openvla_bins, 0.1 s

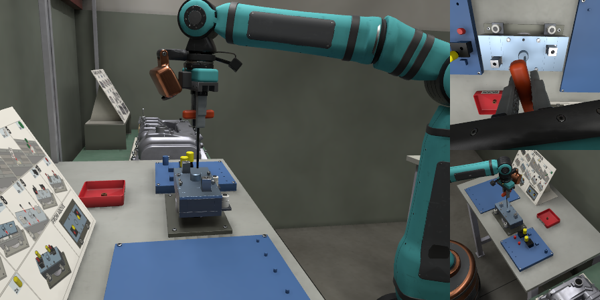R -62 -66 830, -4 97 23, 43 23 -88, 17. Camera 1241, 3 -97 -23

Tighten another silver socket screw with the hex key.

131 128 126 130 86 118 0
